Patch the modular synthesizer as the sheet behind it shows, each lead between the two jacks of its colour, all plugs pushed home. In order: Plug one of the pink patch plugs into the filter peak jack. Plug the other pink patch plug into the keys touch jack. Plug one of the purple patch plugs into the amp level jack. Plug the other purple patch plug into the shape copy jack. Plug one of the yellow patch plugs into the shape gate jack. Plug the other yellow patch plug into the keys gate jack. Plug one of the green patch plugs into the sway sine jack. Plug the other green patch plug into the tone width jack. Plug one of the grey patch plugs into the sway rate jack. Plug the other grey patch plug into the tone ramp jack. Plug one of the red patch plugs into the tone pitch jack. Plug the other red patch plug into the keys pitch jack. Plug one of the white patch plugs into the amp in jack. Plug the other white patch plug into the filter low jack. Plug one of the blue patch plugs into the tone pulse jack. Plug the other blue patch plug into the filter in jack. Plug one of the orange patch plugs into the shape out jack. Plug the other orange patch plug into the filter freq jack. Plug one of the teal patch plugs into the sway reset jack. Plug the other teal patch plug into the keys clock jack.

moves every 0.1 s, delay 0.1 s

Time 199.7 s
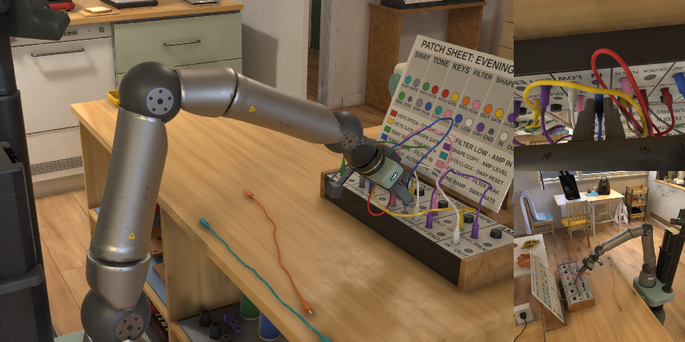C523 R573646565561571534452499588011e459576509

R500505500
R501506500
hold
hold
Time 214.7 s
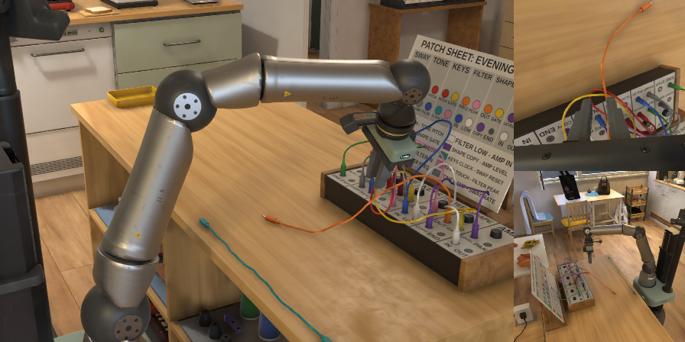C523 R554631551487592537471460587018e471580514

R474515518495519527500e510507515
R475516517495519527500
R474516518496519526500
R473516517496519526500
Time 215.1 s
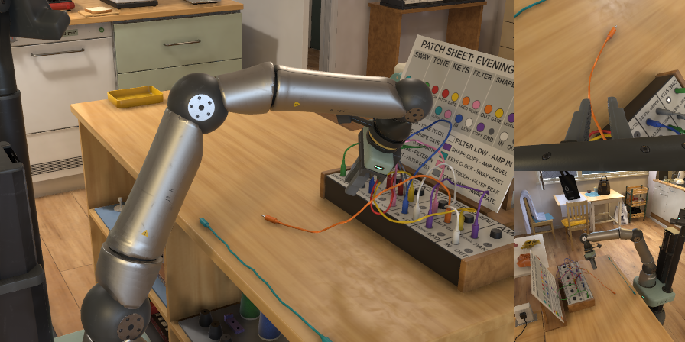C523 R542637559462584538513465593021e475583520

R472515516495519526500
R472516516495519526500
R471518517496518526500
R471523518496516523500
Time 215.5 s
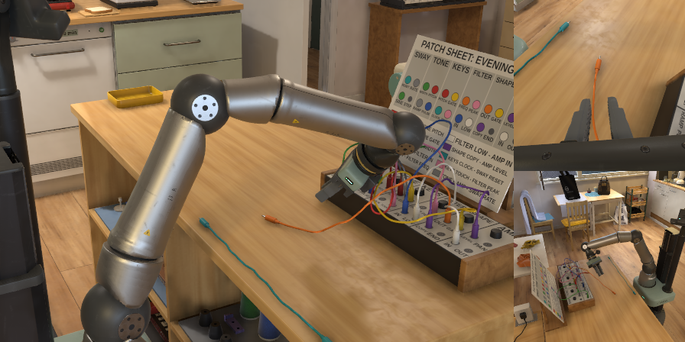C523 R530645566443568546550484585021e476584522

R471526518497513518500
R478523514498507510500
R488517508
R495509503
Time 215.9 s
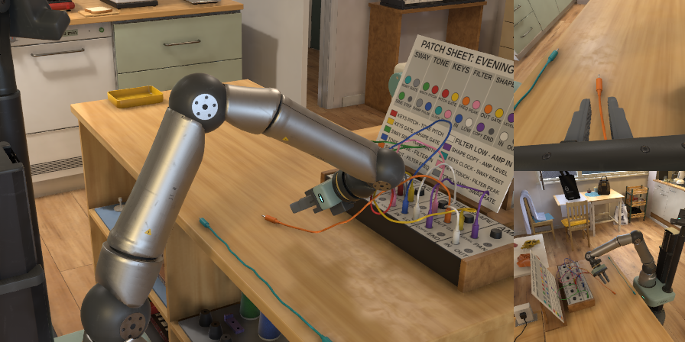C523 R519655573437557553564501577021e475584524

R499503501
hold
hold
R497501502
R493504506500501500500
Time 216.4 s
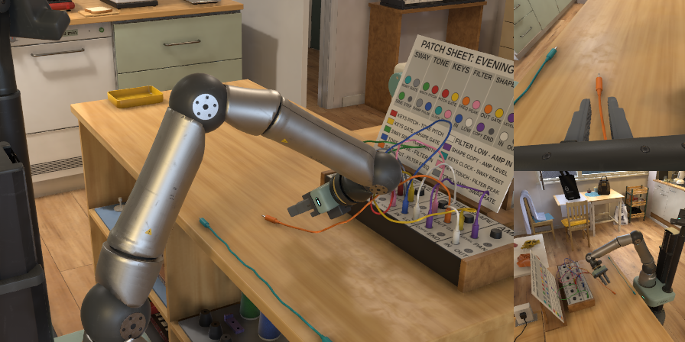C523 R518656573437557552564500577021e475584525

R487507511
R482510514500501500500
R480512515500502500500
R482512515
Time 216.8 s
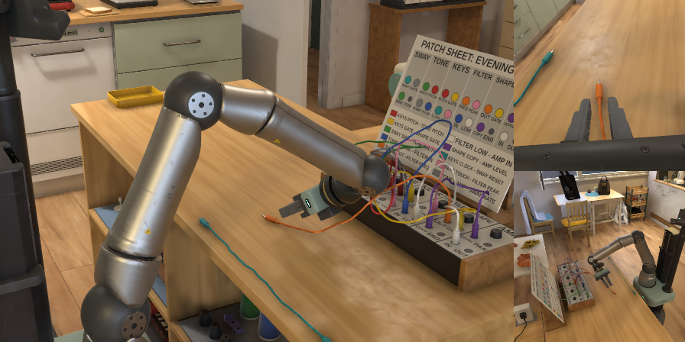C523 R513659578437557553565501576021e473583525

R487512511500501500500
R492511507
R495509504
R497508503
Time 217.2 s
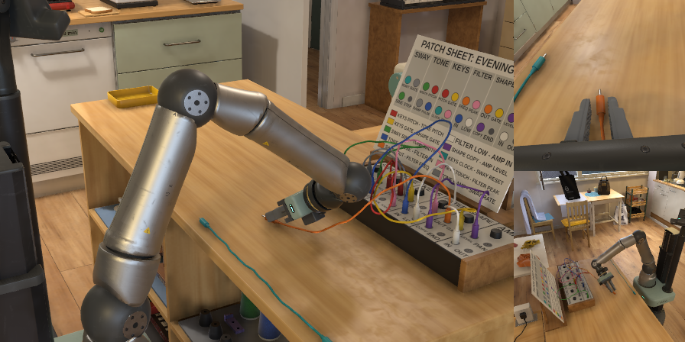C523 R507664582438557554566501575021e471582526

R499505501
hold
hold
R500502500500500500480
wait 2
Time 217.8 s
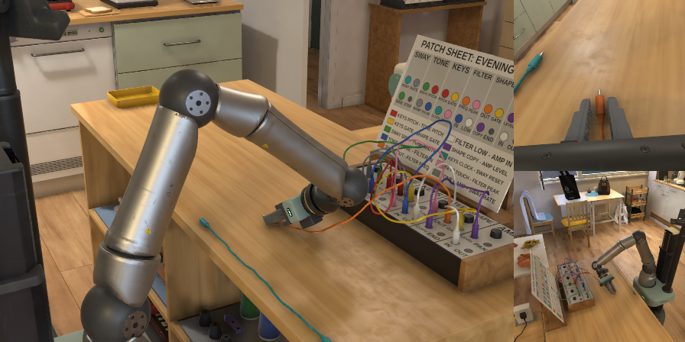C523 R506666583438557555566500575021e471583526

hold
hold
hold
R500497500
R500488500e493497499
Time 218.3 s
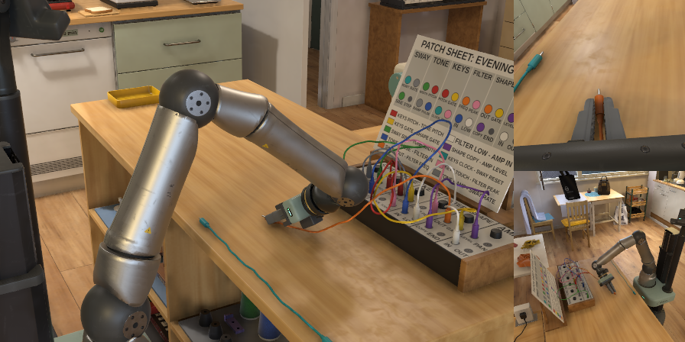C523 R506666583438557555566500575011e471583526

R500473500499499497500
R501459500498498494500
R504450499496495488500
R507449499494491481500
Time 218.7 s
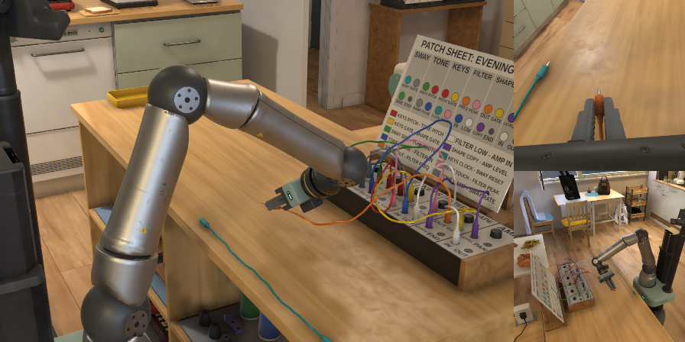C523 R506655583440560553565499576011e466580523

R512450498493489476500
R519453496492489474500
R524457494491489474500
R529461491491488473500
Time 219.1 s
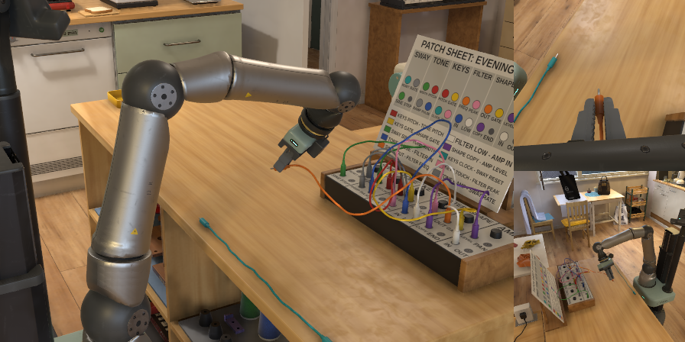C523 R512633582458583538551487585011e458576516

R533466490491488473500
R536470489491488472500
R538475488491488472500
R539479487491487471500
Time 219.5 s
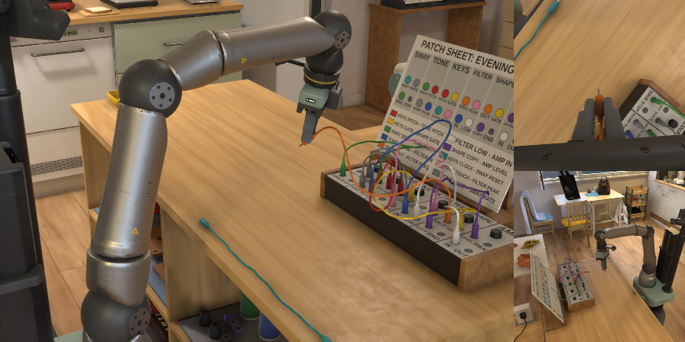C523 R526618578491597520527483595011e457576517

R541486487491487471500
R542494488491487471500
R544505489491488472500
R546516489492489473500
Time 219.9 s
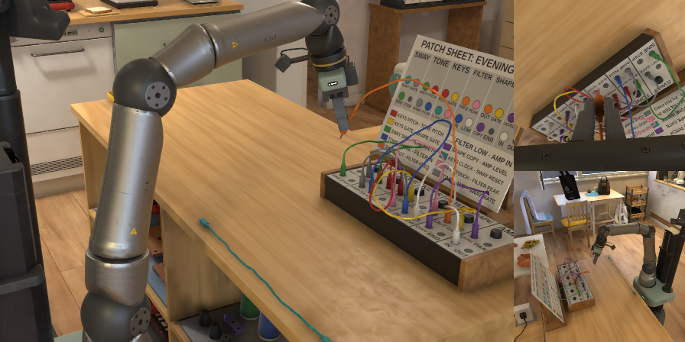C523 R544611572530595510502489599011e454576515

R547529491494491480500
R545542495497495490500
R542551499
R538554502500500499500
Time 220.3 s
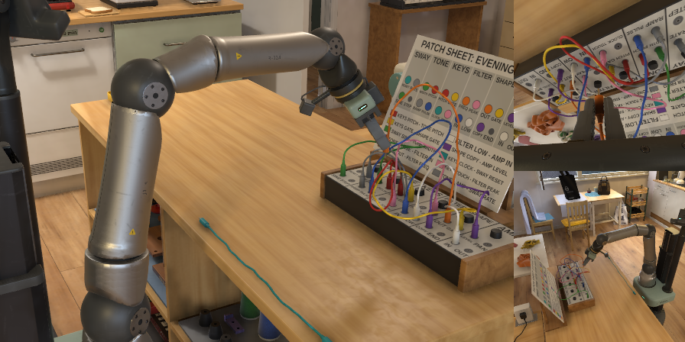C523 R564622569555583507488500599011e456576516

R532547503
R526534502
R520522501
R514518501
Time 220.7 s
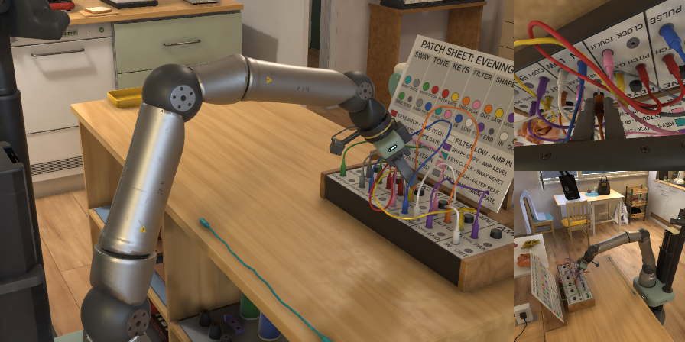C523 R578640570556582507488500599011e466581525

R508513501
hold
R501502500
hold
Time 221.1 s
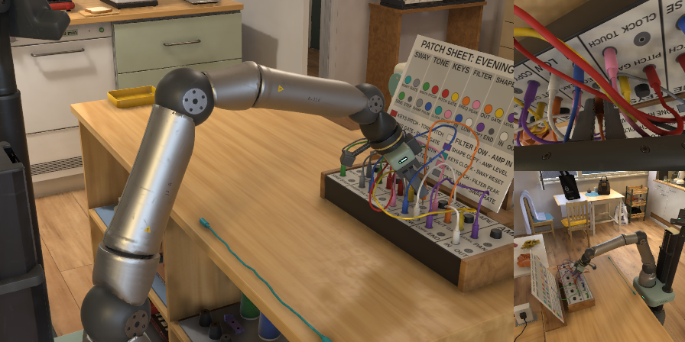C523 R583645571556582507488500599011e469583528

hold
hold
hold
hold
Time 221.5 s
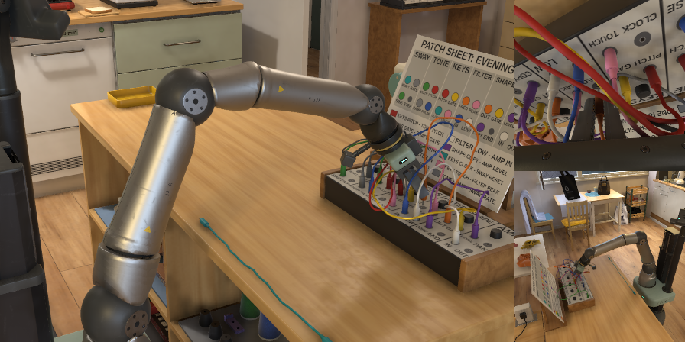C523 R583646571556583507488500599011e469583528

R500502499
R500504499
R500505499
R500505500
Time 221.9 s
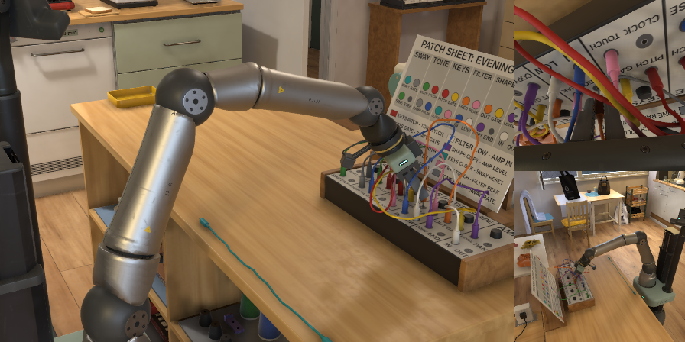C523 R583647570556583507488500599011e469583528

R500505500e499501505
R500506500
hold
hold
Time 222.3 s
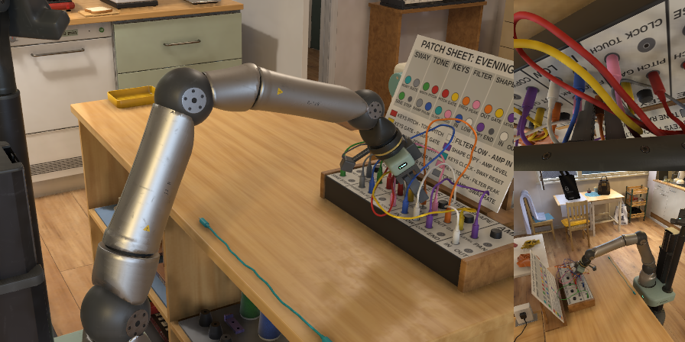C523 R583648570556582507488500599011e469583529

hold
hold
R500506500
R500511500
R500514500
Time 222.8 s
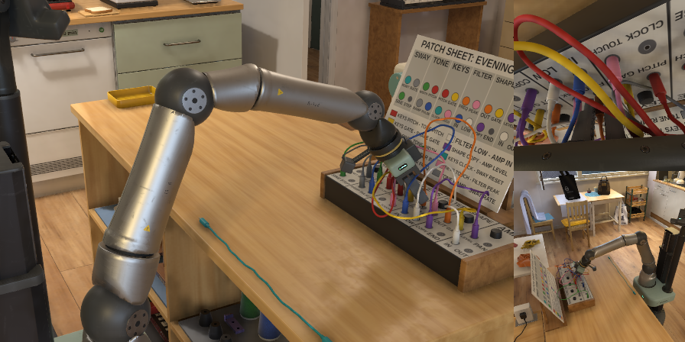C523 R583649570557582507488500599011e469583529

R500515500
R500512500
R500511500
hold
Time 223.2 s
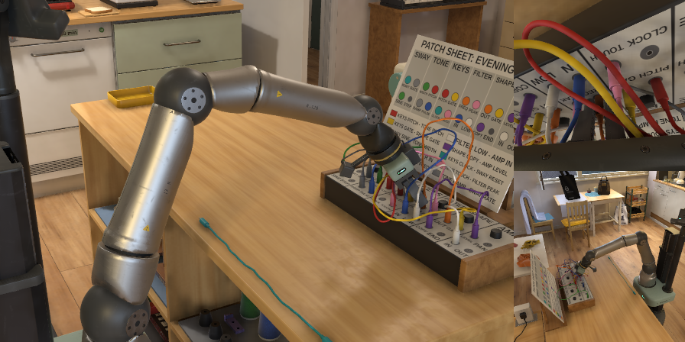C523 R583650570558581508488499599011e469583529

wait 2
R500507500
R500503500499500502510
R500502500499500502507
hold
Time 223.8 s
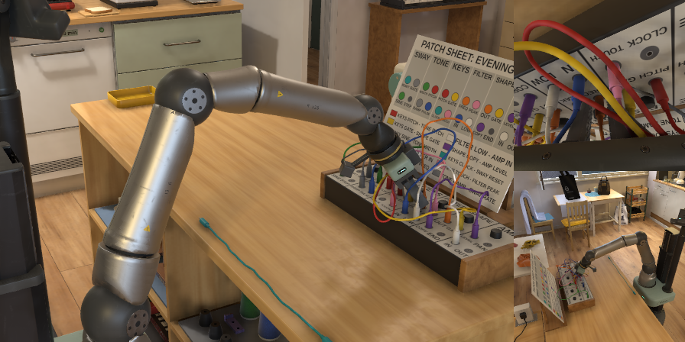C523 R583651570557582507487500599021e469583529

hold
R500499500
R496494499
R491487498
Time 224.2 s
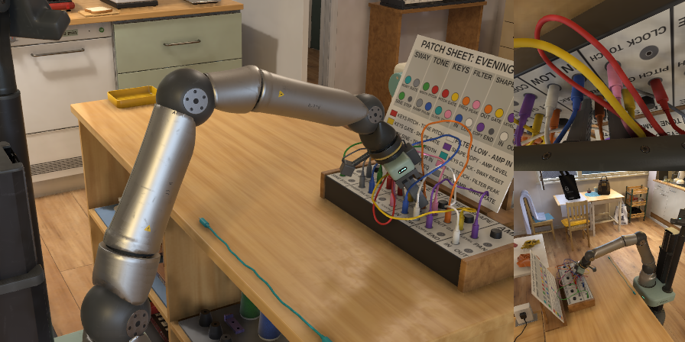C523 R583650570556583507488500599018e469583529

R484476498
R478467498
R471457497
R464452496
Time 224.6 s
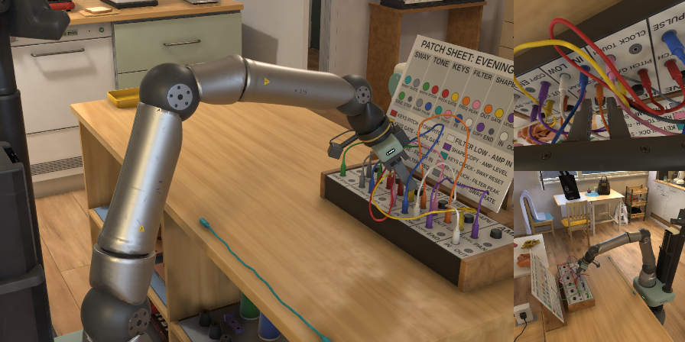C523 R575638569556583507488500599018e463580525

R456457496502502503500
R451467497504505507500
R451485497506511513500
R453501498509515519500
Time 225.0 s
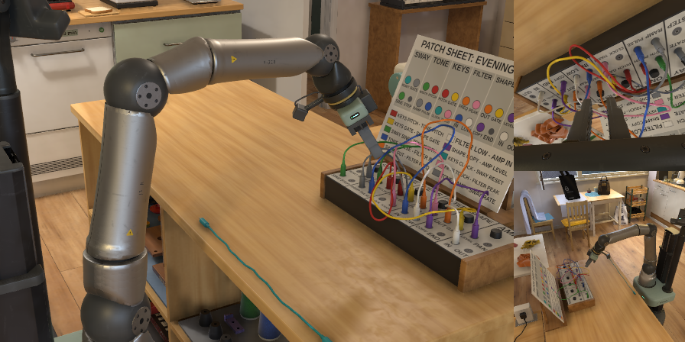C523 R555622567551586508493495600018e452575512

R455511498512517522500
R456515497512518523503
R457517497512517524500
R457518498512517523500
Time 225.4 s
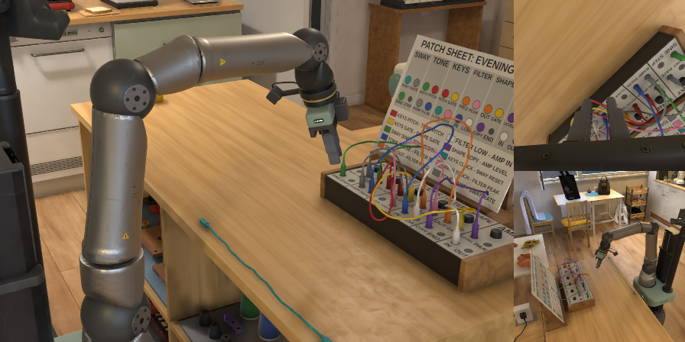C523 R538625566527595512519482597018e448574506

R456518497512518523500
R455518498512517523500
R455518498512517523500
R454518498512517523500
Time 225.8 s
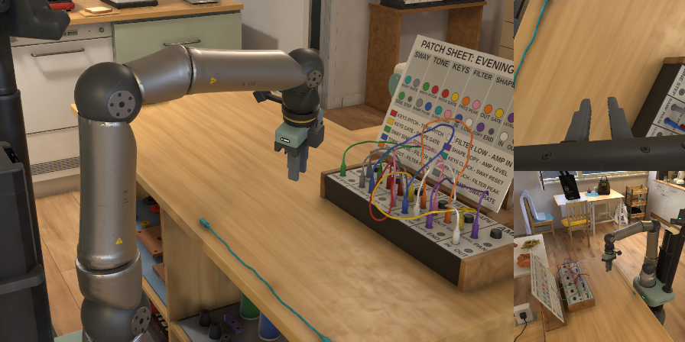C523 R516634564496596528553478582021e444573498

R454518498512517522500
R454518498512517522500
R455518499511516522500e486504471
R455520500511516521500
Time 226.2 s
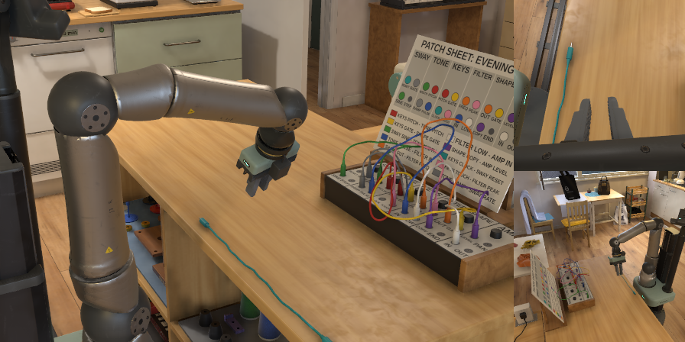C523 R496642563476584548578487561021e438574487

R458525503509513517500
R463528506506509512500
R476525507503505506500
R488518505
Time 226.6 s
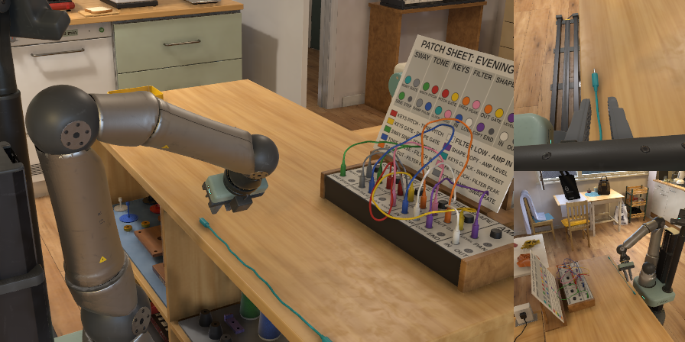C523 R479653565468571562589500546021e433576477

R496510503
hold
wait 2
R499501503
R497504507500499501500
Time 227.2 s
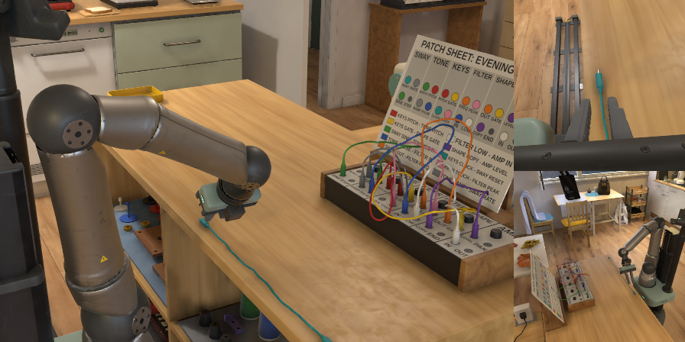C523 R477656566468571563589500545021e433576477

R493508513
R491511518500499500500
R490512519500498500500
R491513518500498500500
